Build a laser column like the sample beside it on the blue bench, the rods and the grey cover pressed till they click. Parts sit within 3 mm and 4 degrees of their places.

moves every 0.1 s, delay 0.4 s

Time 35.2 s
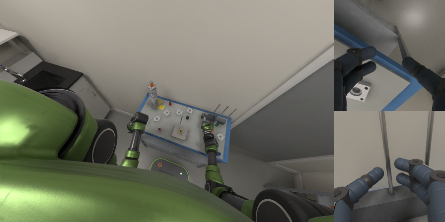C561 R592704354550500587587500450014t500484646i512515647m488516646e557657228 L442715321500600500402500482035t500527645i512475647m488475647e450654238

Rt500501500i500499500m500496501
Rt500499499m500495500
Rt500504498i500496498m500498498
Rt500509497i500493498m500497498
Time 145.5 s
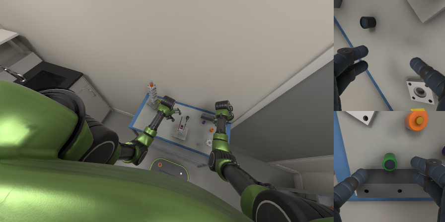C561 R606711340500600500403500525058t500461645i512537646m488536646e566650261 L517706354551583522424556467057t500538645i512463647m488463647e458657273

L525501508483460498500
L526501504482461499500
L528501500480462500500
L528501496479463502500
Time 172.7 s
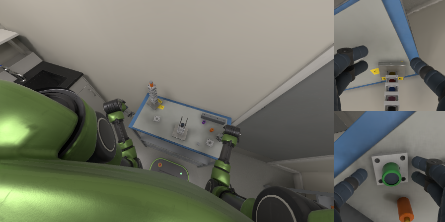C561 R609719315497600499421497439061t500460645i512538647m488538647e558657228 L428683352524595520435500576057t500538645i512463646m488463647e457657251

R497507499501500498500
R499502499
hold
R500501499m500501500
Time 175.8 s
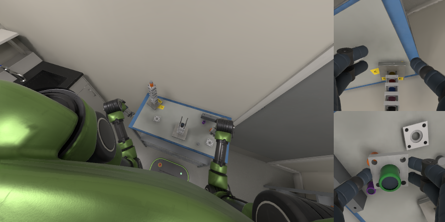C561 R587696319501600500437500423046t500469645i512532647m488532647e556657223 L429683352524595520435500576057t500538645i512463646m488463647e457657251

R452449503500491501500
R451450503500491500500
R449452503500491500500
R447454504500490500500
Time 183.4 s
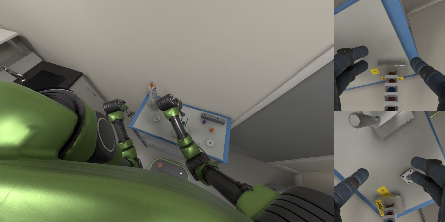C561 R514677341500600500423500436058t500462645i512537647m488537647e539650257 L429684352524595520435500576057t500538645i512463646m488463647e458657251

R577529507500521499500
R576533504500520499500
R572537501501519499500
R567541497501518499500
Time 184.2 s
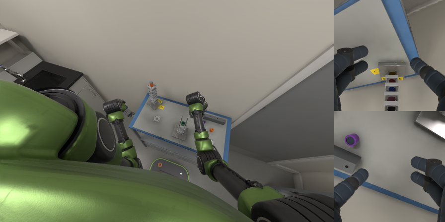C561 R557692349500600499402499478058t500462645i512537647m488537647e552650261 L429683352524595520435500576057t500538645i512463646m488463647e457657251

R521519494501505499500
R512511495
hold
hold
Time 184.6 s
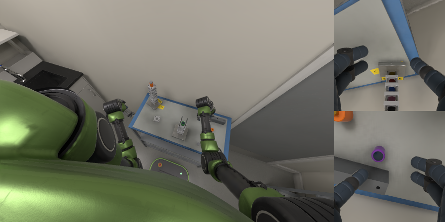C561 R576706348499600500400499496058t500462645i512537647m488537647e557651261 L428683352524595520435500576057t500538645i512463646m488463647e457657251

hold
hold
hold
hold
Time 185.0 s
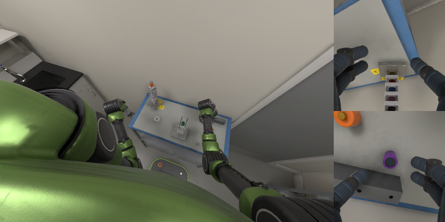C561 R580710346500600500400500499058t500462645i512537647m488537647e558651260 L428683352524595520435500576057t500538645i512463646m488463647e457657251

R499499499
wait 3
R500508499t500504500i500496500m500496500
R501517499t500511500i500488500m500488500
R501522499499501501500t500510499i500492499m500492499
R501523499t500502500i500498500m500498500
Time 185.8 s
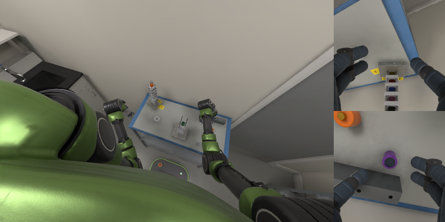C561 R579710346500600500400500499058t500462645i512537647m488537647e558651260 L428683352524595520435500576057t500538645i512463646m488463647e457657251

R500520499t500502500i500498500m500498500
R500517498t500517495i500486497m500486497
R500510498t500502500i500497500m500497500
Rt500508498i500493498m500493498
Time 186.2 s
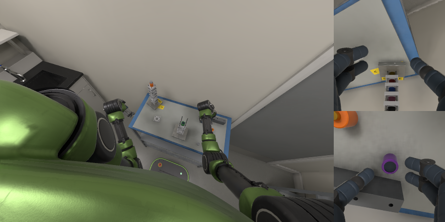C561 R580715347500600500400500500041t500471645i512529646m488529646e558651260 L428683352524595520435500576057t500538645i512463646m488463647e457657251

Rt500494503i500504502m500504502
Ri500503501m500503501
Rt500495502
hold
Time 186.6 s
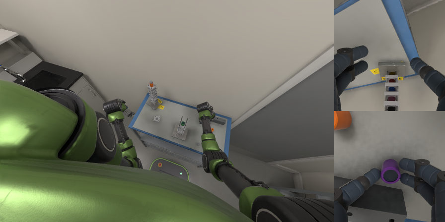C561 R580721346499600499400499500027t500478643i512522645m488522645e558650261 L428683352524595520435500576057t500538645i512463646m488463647e457657251

Rt500505500i500496500m500496500
Ri500495500
Rt500505500m500496500
Rt500505500i500496500m500496500
Rt500504500i500496500m500496500
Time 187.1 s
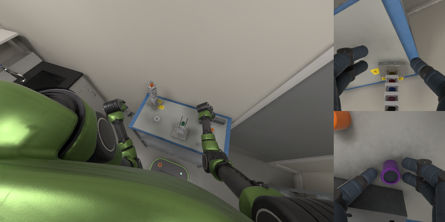C561 R580721346499600499400499500034t500474646i512525646m488525646e558650261 L428683352524595520435500576057t500538645i512463646m488463647e457657251

Ri500496500m500496500
Rt500502499i500499500m500499500
Rt500505498i500498499m500497499
Rt500508497i500495498m500495498
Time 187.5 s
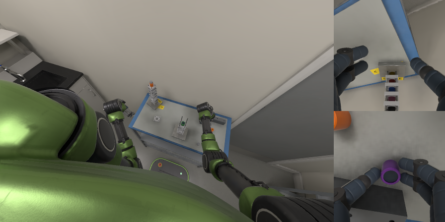C561 R580721346499600499400499500023t500480646i512520646m488521646e558650261 L428683352524595520435500576057t500538645i512463646m488463647e457657251

Rt500508497m500494498
R499495499i500494498m500494498
R496486499
R488477498500495500500
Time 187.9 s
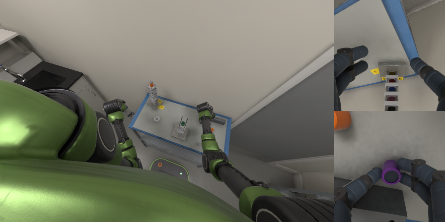C561 R580721346499600499400499500019t500482645i512518646m488519647e558650261 L428683352524595520435500576057t500538645i512463646m488463647e457657251

R478470498501487500500
R466466498500479500500
R455463500500474500500
R447462503500471500500
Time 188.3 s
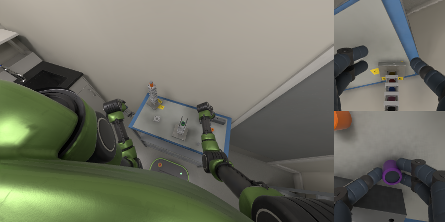C561 R579720346499600499400499500017t500484645i512518646m488518646e558650261 L428683352524595520435500576057t500538645i512463646m488463647e457657251

R443464506500470500500
R440468509500470500500
R438473511500471500500
R435479512500471501500
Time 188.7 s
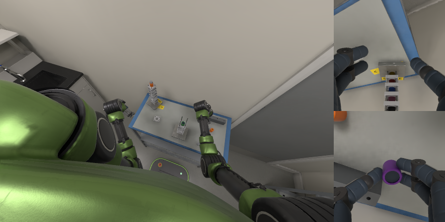C561 R570709346500600500402500482017t500484645i512518646m488518646e555652257 L428683352524595520435500576057t500538645i512463646m488463647e457657251

R433486513500472501500
R432493512500473501500
R432499511501475501500
R432503509501476501500
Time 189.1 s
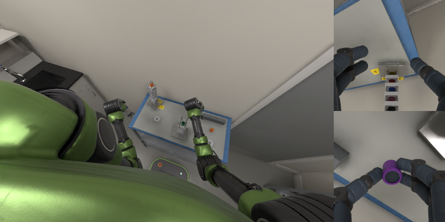C561 R551699349501600499413500450017t500484645i512518646m488518646e551652256 L429683352524595520435500576057t500538645i512463646m488463647e457657251

R432508506501477500500
R432512504500478500500
R433516501500479501500
R434519500500480501500
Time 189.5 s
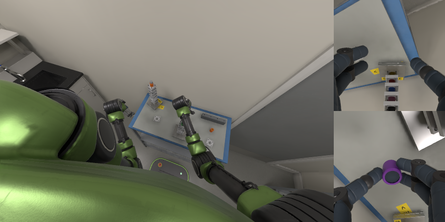C561 R529696353500600499432500426017t500484645i512518646m488518646e545650259 L429683352524595520435500576057t500538645i512463646m488463647e457657251

R436522499501481501500
R441523499501482501500
R449522499501484501500
R458520498500487501500
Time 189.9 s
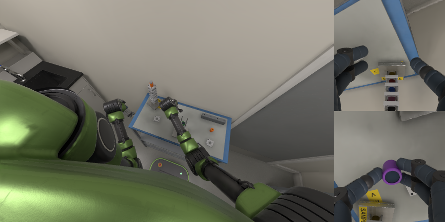C561 R507699355501600499453500412017t500484645i512518646m488518646e537647263 L429683352524595520435500576057t500538645i512463646m488463647e457657251

R467518498500490501500
R477513498500493501500
R488507499
hold
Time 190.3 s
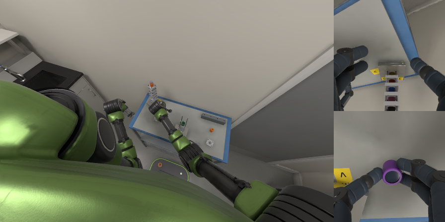C561 R487707355501600500472500404017t500484645i512518646m488518646e530643266 L429683352524595520435500576057t500538645i512463646m488463647e458657251

Rt500506498m500493497
hold
hold
hold
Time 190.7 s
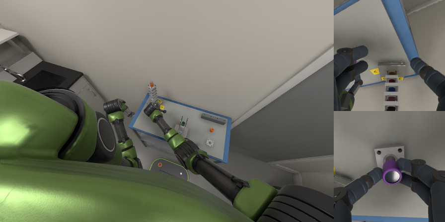C561 R478712355500600500481500402017t500484645i512518646m488518646e525640269 L429683352524595520435500576057t500538645i512463646m488463647e458657251

R501505500499499500500
R501511500
R501515500498500499500
R501515500498500499500
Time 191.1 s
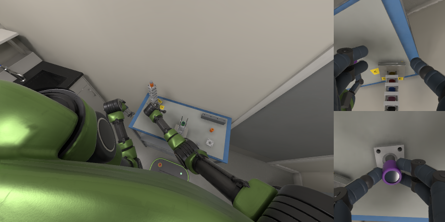C561 R478712355500600500482500402017t500484645i512518646m488518646e525640269 L429683352524595520435500576057t500538645i512463646m488463647e458657251

R501513499
R501511499499500500500
R501507499499500500500
hold
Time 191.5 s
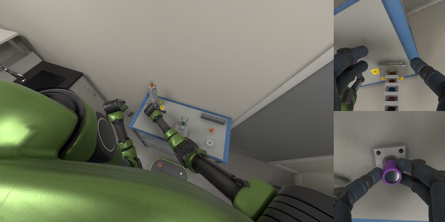C561 R478715355500600499482499402017t500484645i512518646m488518646e524639270 L429683352524595520435500576057t500538645i512463646m488463647e458657251

hold
hold
hold
Rt500503499i500497499m500497499 L500499499
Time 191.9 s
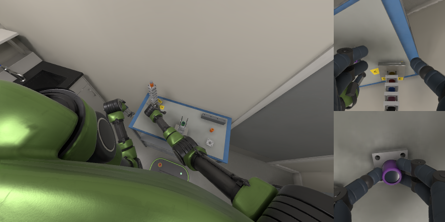C561 R478719355501600497482497402017t500484645i512518646m488518646e523637272 L429683352524595520435500576057t500538645i512463646m488463647e458657251

Rt500499500i500499500m500499500
Rt500498500i500502500m500501500
Rt500497500i500503500m500503500
Rt500497500i500504500m500504500
R501499499t500491500i500508500m500509500
Rt500482501i500516501m500516501
Rt500481501i500517501m500516501
Rt500487500i500512500
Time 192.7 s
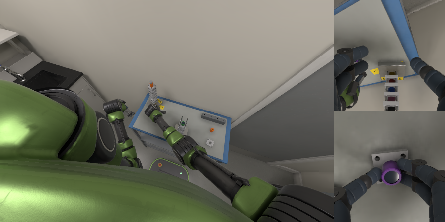C561 R478719355501600496482496402021t500481645i512519646m488520646e522637273 L429683352524595520435500576057t500538645i512463646m488463647e458657251

hold
hold
Ri500501500
R501503498501500500500
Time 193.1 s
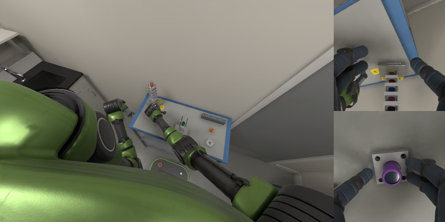C561 R478719355501600496482496402050t500466646i512533647m488533647e523637273 L429683352524595520435500576057t500538645i512463646m488463647e458657251

R501509496503500501500
R501512495504501501500
R501509495
hold
R500501498501500500500
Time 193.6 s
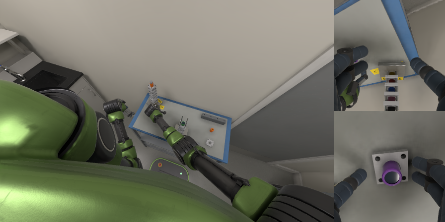C561 R478720355501600496482497402062t500460645i512538647m488539647e523637273 L429683352524595520435500576057t500538645i512463646m488463647e458657251

hold
Rm500501500
Rt500504500i500496500m500496500
Rt500505500i500495500m500495500
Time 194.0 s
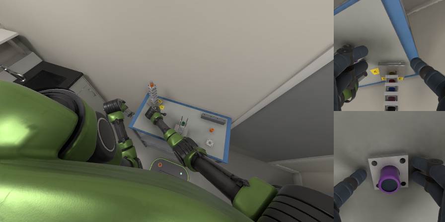C561 R478723355500600500482500402062t500460645i512539647m488538647e523638271 L429683352524595520435500576057t500538645i512463646m488463647e458657251

Rt500505500
Rt500505500i500495500m500495500
Rt500505500i500495500m500495500
Rt500505500i500495500m500495500
Rt500505500i500495500m500495500
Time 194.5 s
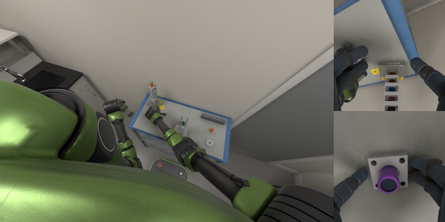C561 R478723355500600500482500402057t500462645i512537647m488537646e523638272 L429683352524595520435500576057t500538645i512463646m488463647e458657251

Rt500501500i500499500m500499500
Rt500503500i500497500m500497500
Rt500507498i500495499m500495499
R502499499t500509498i500493499m500493499
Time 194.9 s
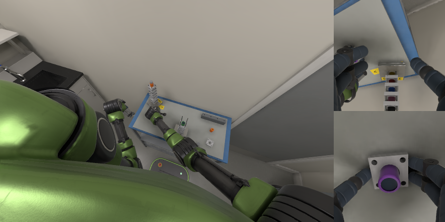C561 R478723355500600500482500402048t500468645i512532647m488533647e523638272 L429683352524595520435500576057t500538645i512463646m488463647e458657251

R503490498
R505479497500501500500i500492499m500492499
R509464492500502500500
R515454487500504500500
R522447482500505500500
R528443479500505500500
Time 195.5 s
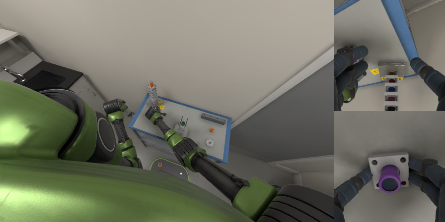C561 R478722354500600500482500402046t500469645i512532647m488532646e523638271 L429683352524595520435500576057t500538645i512463646m488463647e458657251

R531441477500504500500
R533440477500504500500
R533440477500504500500
R533440478499504500500
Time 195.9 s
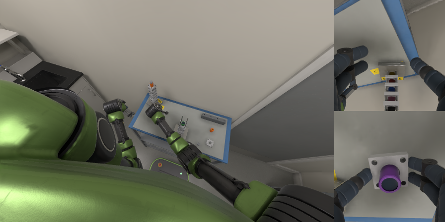C561 R482709351500600500478500402046t500469645i512532647m488532647e529644264 L429683352524595520436500576057t500538645i512463646m488463647e458657251

R533440478499504499500
R534441478499504499500
R534441478500504499500
R535442478500504500500
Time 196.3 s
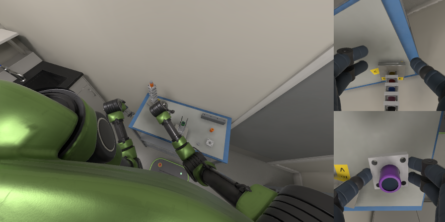C561 R492690345499600501474500404046t500469645i512532647m488532647e535649257 L429683352524595520436500576057t500538645i512463646m488463647e457657251

R537445477499504500500
R540451476
R540461475499502499500
R539471476
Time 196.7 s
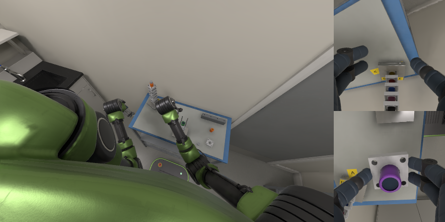C561 R504669337500600501469500405046t500469645i512532647m488532647e539651254 L429683352524595520436500576057t500538645i512463646m488463647e457657251

R534482479
R528490483
R518495488
R510498493
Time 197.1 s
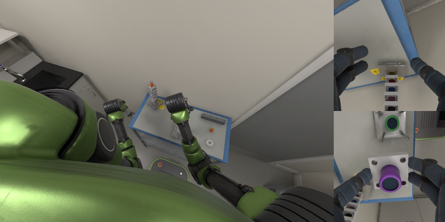C561 R516654330499600500466500406046t500469645i512532647m488532647e542652254 L429683352524595520436500576057t500538645i512463646m488463647e457657251

hold
hold
hold
R503504498
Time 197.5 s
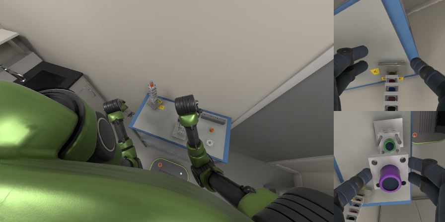C561 R525651325500600500466500406046t500469645i512532647m488532647e545653251 L428683352524595520435500576057t500538645i512463646m488463647e457657251

R506509497
R507513496
R506514496
R504513497
R503512498
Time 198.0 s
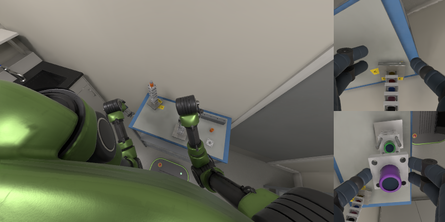C561 R526651325500600500466500406046t500469645i512532647m488532647e545653250 L428683352524595520435500576057t500538645i512463646m488463647e457657251

R502511498
R501509499
hold
hold
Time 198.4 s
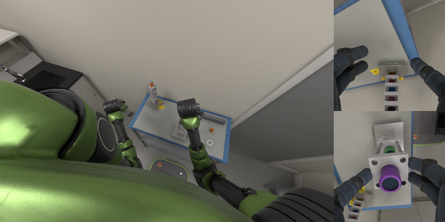C561 R527656324500600500466500406046t500469645i512532647m488532647e547655247 L428683352524595520435500576057t500538645i512463646m488463647e457657251

hold
hold
R500505499
R500511499
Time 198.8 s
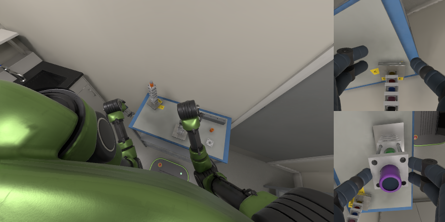C561 R528659324500600500466500406046t500469645i512532647m488532647e548655245 L428683352524595520435500576057t500538645i512463646m488463647e457657251

R500518499
R501522498
R501523498
R501522498
R500518499
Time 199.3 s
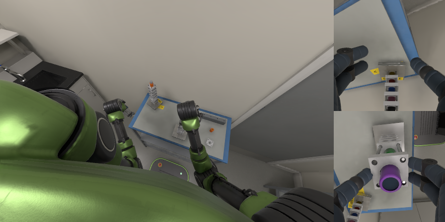C561 R527660324500600500466500406046t500469645i512532647m488532647e549655244 L428683352524595520435500576057t500538645i512463646m488463647e457657251

R500514499
hold
hold
hold
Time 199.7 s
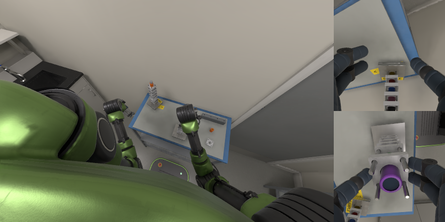C561 R528668324500600500466500406046t500469645i512532647m488532647e550656240 L428683352524595520435500576057t500538645i512463646m488463647e457657251

hold
R501500499t500504499i500496499m500496499
Rt500499500i500499500m500499500
Rt500499500i500502500m500502500
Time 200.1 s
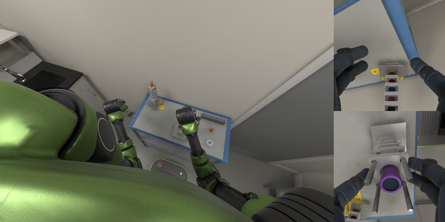C561 R527671324500600500466500406046t500469645i512532647m488532647e551656238 L428683352524595520435500576057t500538645i512463646m488463647e457657251

Rt500497500i500503500m500503500
Rt500497500i500504500m500504500
Rt500496500i500504500m500504500
Rt500496500
Rm500501500
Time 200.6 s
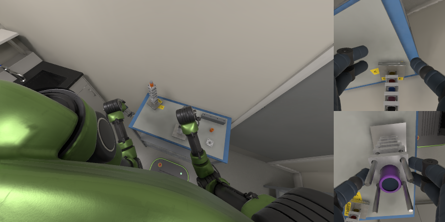C561 R528671324500600500466500406049t500467645i512533647m488533647e551656238 L428683352524595520435500576057t500538645i512463646m488463647e457657251

R500493498
R500481498500501500500
R499468497500502500500
R497458495500503500500
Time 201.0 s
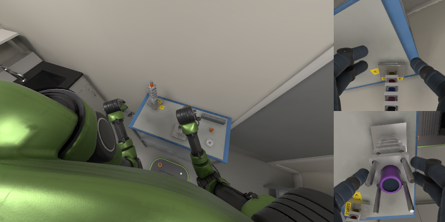C561 R528671324500600500466500406057t500463645i512537647m488537647e551656238 L428683352524595520435500576057t500538645i512463646m488463647e457657251

R498458492500503500500
R501462491500503500500
R508474490500504500500
R515488490500504500500
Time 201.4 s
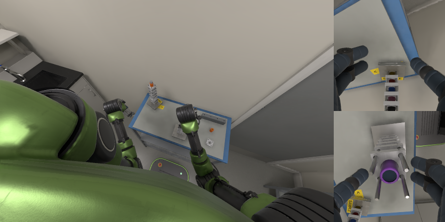C561 R527667324500600500465500406058t500462645i512537647m488537647e550656240 L428683352524595520435500576057t500538645i512463646m488463647e457657251

R523504490500504500500
R529519490500504500500
R533534490500503500500
R536547488500503500500
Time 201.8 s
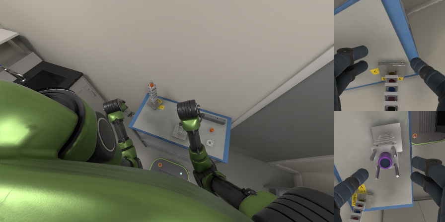C561 R528654321500600500461500408058t500462645i512537647m488537647e548655245 L429683352524595520435500576057t500538645i512463646m488463647e458657251

R536557486500503500500
R534563482500504500500
R532566479
R530567476501503500500
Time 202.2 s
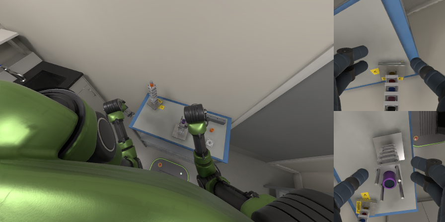C561 R536659319500600500457500410058t500462645i512537647m488537647e551656240 L428683352524595520435500576057t500538645i512463646m488463647e457657251

R528566474501503500500
R526562474
R524556475500502500500
R522548478500502500500
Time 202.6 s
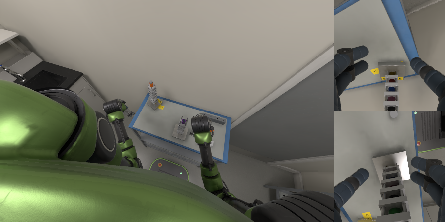C561 R548681314500600499454499411058t500462645i512537647m488537647e557657223 L428683352524595520435500576057t500538645i512463646m488463647e457657251

R519540482
R515532486
R511522490
hold
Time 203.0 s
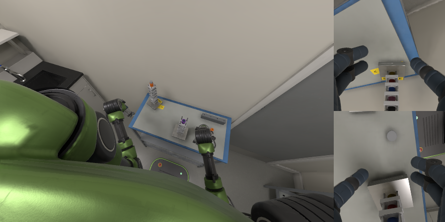C561 R557701306500600500451499413058t500462645i512537647m488537647e559656207 L428683352524595520436500576057t500538645i512463646m488463647e457657251

R503504497
hold
hold
R500500499
